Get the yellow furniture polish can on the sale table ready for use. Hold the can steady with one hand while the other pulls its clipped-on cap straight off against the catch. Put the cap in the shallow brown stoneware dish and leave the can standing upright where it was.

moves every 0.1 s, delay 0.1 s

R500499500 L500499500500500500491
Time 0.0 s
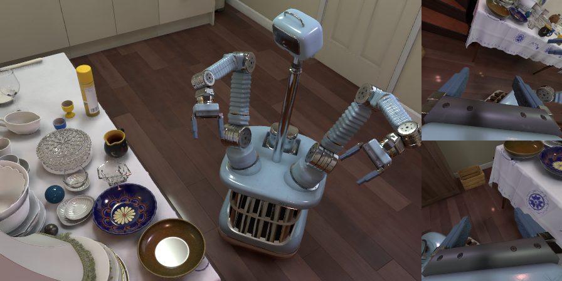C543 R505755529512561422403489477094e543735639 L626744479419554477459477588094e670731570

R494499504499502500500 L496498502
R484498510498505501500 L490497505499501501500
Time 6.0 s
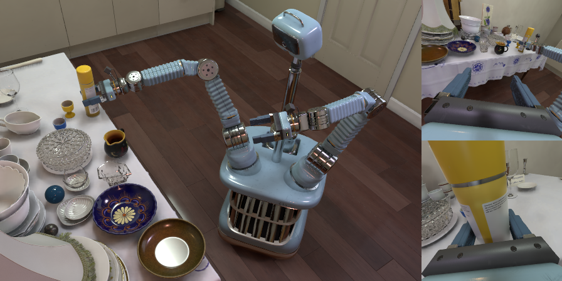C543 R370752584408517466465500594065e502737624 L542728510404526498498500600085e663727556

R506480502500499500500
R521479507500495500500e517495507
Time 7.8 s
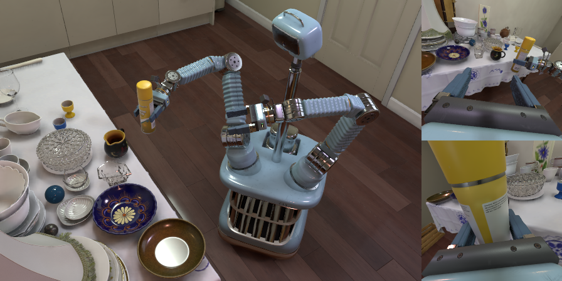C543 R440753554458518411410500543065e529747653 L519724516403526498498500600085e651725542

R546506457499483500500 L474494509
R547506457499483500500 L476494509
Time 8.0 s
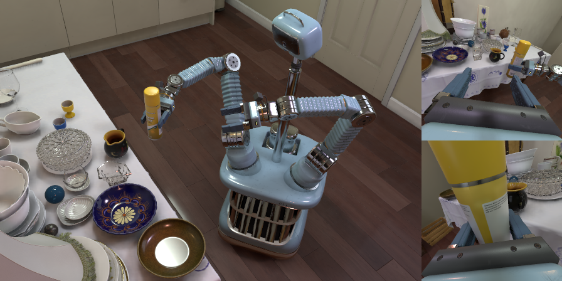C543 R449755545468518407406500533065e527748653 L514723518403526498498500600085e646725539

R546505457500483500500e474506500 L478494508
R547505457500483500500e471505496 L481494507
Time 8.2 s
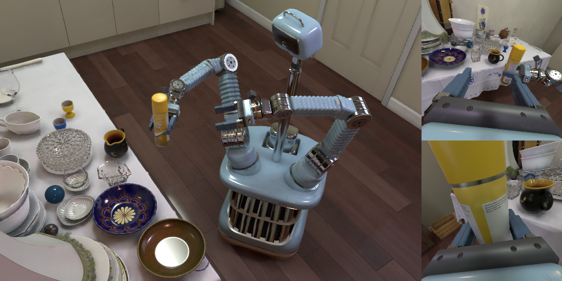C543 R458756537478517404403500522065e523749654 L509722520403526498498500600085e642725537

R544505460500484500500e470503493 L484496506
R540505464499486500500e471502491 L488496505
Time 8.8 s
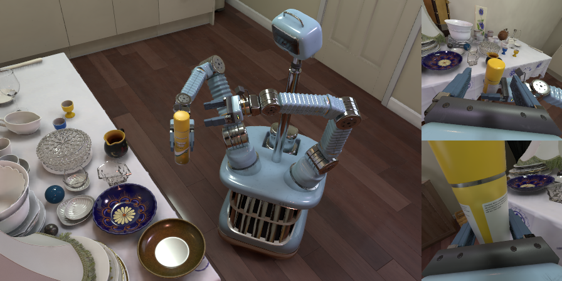C543 R480760517505518402400500495065e508750648 L500720523403526498498500600085e633725537

hold
R502497501500499500500
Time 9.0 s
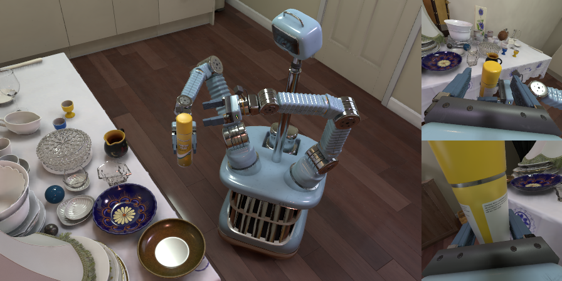C543 R483761515508517402400500492065e506750647 L499720523403526498498500600085e632725536

hold
R501498500
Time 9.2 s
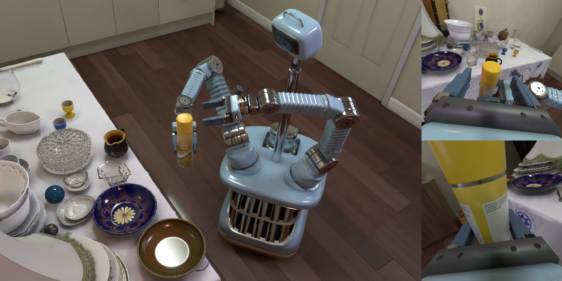C543 R483761515508517402400500492065e506750647 L499720523403526498498500600085e632725536

L497500501
L489503501e488500502
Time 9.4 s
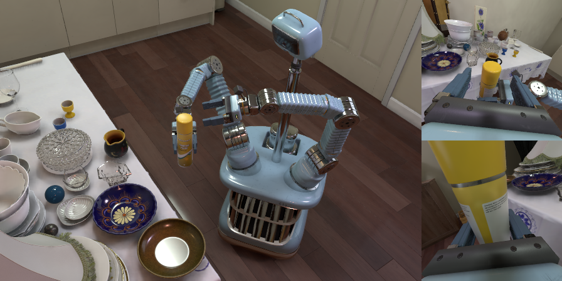C543 R483761515509518402400500491065e506750647 L499720523403526498498500600085e632725536

L479507501e479500503
L470511501e470502504
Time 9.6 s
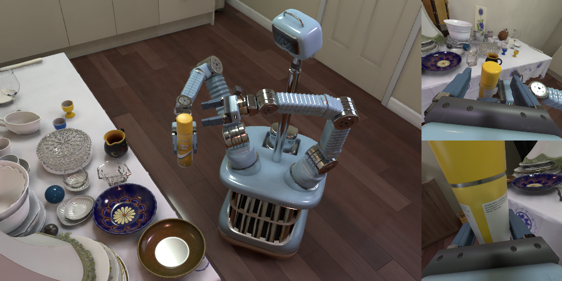C543 R483761515508518402400500491065e506750647 L497721522403526498498500600085e630725537

L467512501e467503504
L469511501e469504504
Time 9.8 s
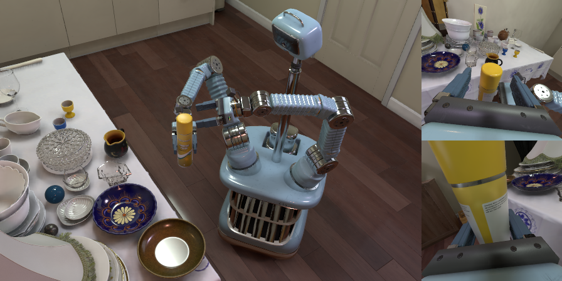C543 R483761515508518402400500492065e506750647 L491723522403526498498500600085e625725537

L476507501e474504504
L482505501
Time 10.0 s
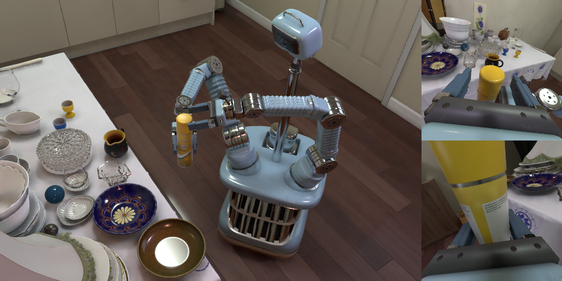C543 R483761515508518402400500491065e506750647 L484726522403526498498500600085e618726538

L489501501
hold
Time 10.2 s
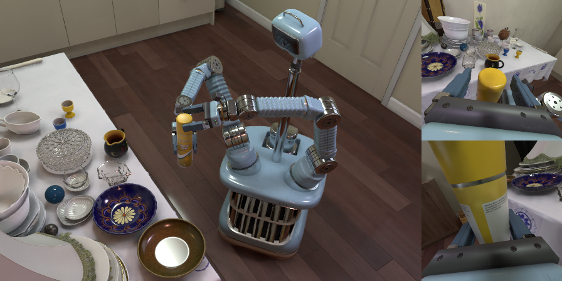C543 R483761515508518402400500491065e506750647 L480727522403526498498500600085e614727538

hold
hold
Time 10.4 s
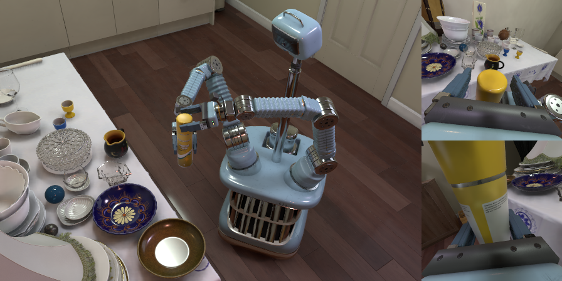C543 R483761515508518402400500491065e506750647 L479727522403526498498500600085e613727538

L501499500500500500468
hold
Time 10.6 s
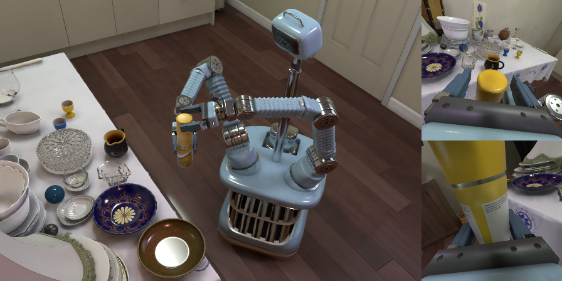C543 R483761515509518402400500491065e506750647 L479727522403526498498500600085e613727538

hold
L502498501
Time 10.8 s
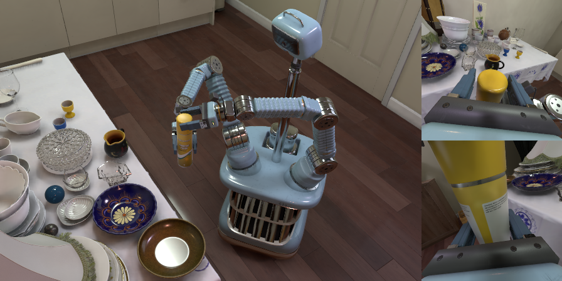C543 R483761515509518402400500491065e506750647 L479728522403526498498500600061e613727538

hold
hold
L501496501
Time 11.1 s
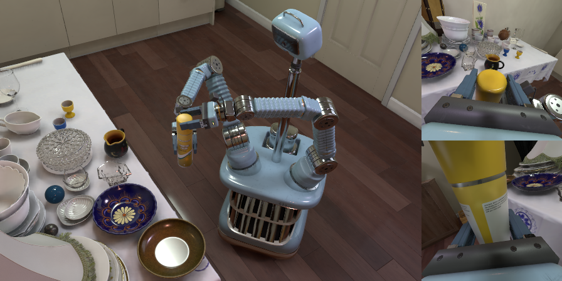C543 R483761515509518402400500491065e506750647 L479728522403526498498500600060e613727538

L502491501500500500490
L502483500
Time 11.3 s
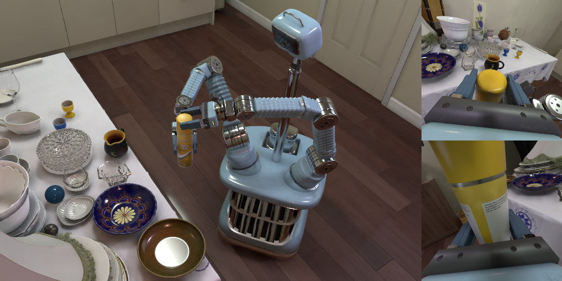C543 R483761515509518402400500491065e506750647 L479727522403526498498500600060e613727538

L502477500
L501472500
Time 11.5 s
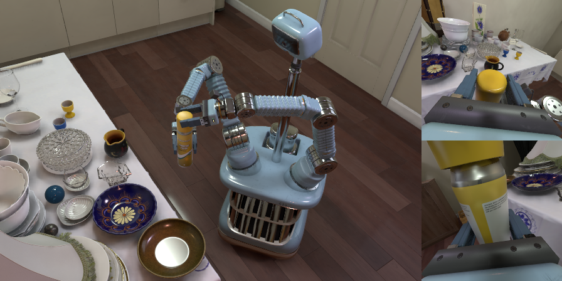C543 R483761515508517402400500491065e506750647 L479724522403526498498500600060e612727538

L501471501
L501474501
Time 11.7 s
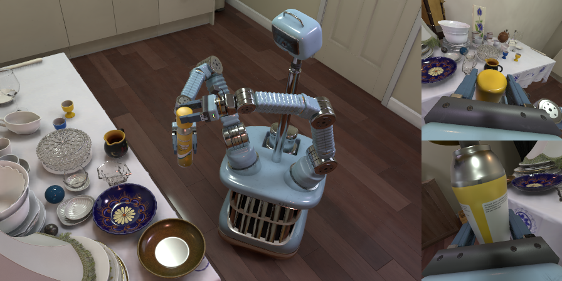C543 R483761515508517402400500491065e506750647 L479718522403526498498500600060e611728539

L501480501
L502487500
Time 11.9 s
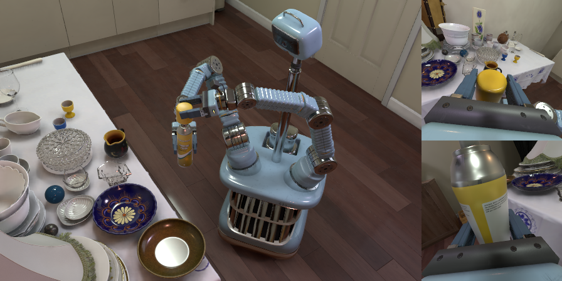C543 R483761515508518402400500491065e506750647 L479714522403526498498500600060e608728540

L501493501
hold
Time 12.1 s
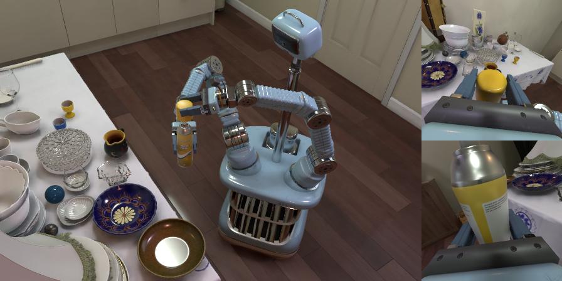C543 R483761515508518402400500491065e506750647 L479712522403526498498500600060e607729540

hold
hold
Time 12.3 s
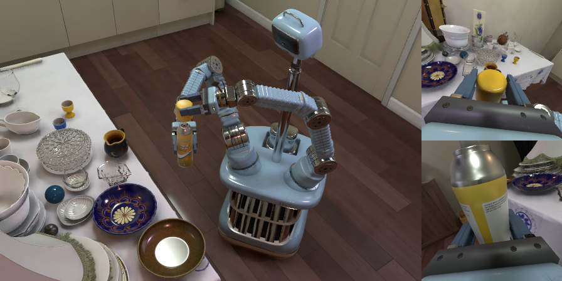C543 R483761515509518402400500491065e506750647 L479712522403526498498500600060e607729540

hold
hold
hold
L502498501
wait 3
L501498493500498500500
L501498484500496500500
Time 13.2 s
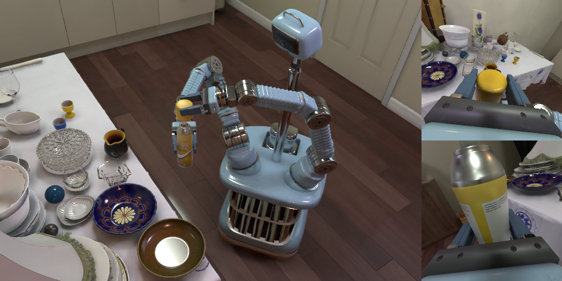C543 R483761515509518402400500491065e506750647 L479712522403526498498500600060e607729540

L502499472500494500500
R500497502 L502500463500493500500
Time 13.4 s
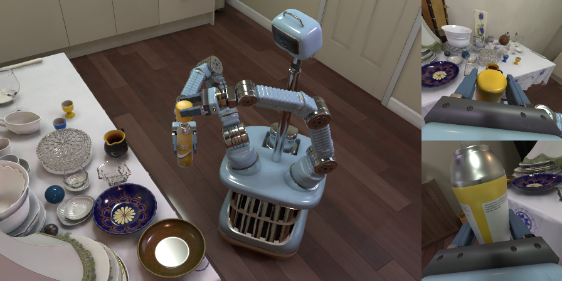C543 R483761515508517402400500491065e506750647 L479712520404526496495500600060e606729540

R494496508500503500500 L502502456500491500500
R485495515500506500500 L502505453500490501500
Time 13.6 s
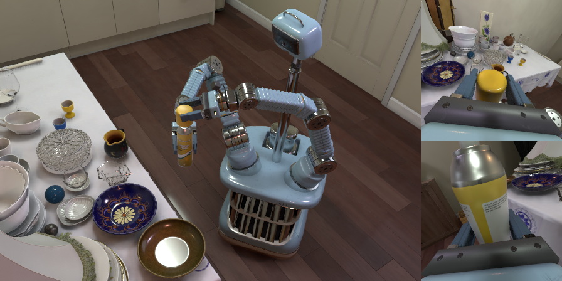C543 R483761515509518402400500491065e506750647 L479712513404526491491500600060e606730538

R475493525500510501500 L503508453500490501500
R466491533500513501500 L504511453499490500500
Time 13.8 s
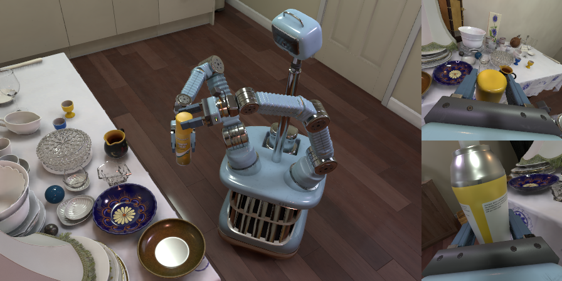C543 R480760517505518402400501495065e509750649 L480713503405526485484500599060e604731537

R460490539500515500500 L504513453499490500500
R459490541500515500500 L504515455500490500500
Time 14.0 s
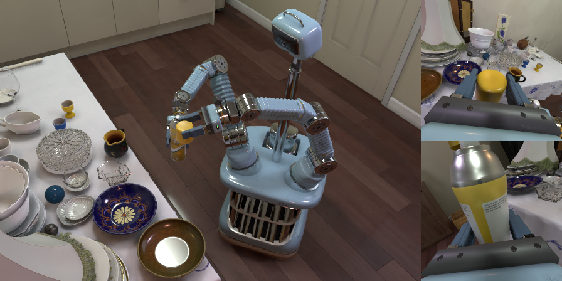C543 R473759524496518402400500504065e514750651 L480716494406526478478500597060e604731535

R458490542500515500500 L503517454500490500500e491505497
R458490542500515500500 L503516455500490500500e489506498
